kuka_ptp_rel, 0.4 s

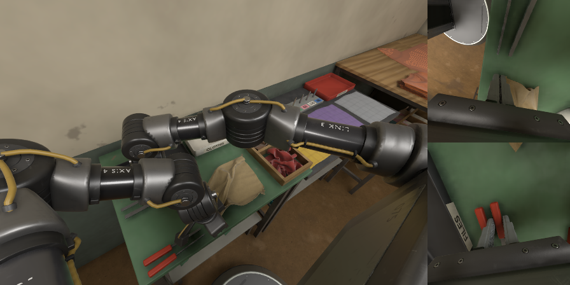R joints 85 -23 -100 45 -84 1 72, 520 100 20, 0 -5 -100, -100 7 0, 19. L joints 93 11 -113 126 -52 -18 107, 356 17 28, 0 -31 -95, 100 -3 1, 2. Torso joints 754. Base. Camera 198 175 615, 52 -43 -74, -60 -80 5

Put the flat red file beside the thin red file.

R: PTP_REL {A1 4.52, A2 5.02, A3 -1.61, A4 12.07, A5 2.96, A6 4.55, A7 6.99}
L: PTP_REL {A1 0.13, A2 0.06, A3 0.07, A4 0.09, A5 -0.03, A6 0.11, A7 0.07}
L: GRIP(3.1)
SET_torso({t1 -1.0})
